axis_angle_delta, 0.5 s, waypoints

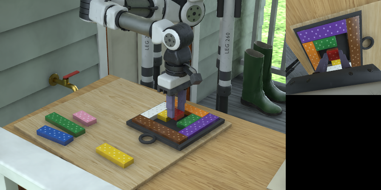R 695 4 59, 1 0 -100, 81 -59 1, 34. Camera 1885 86 720, -88 -13 -46, -14 99 -1

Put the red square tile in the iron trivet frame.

position: 0.0 -0.1 -0.9; gripper: 2.4
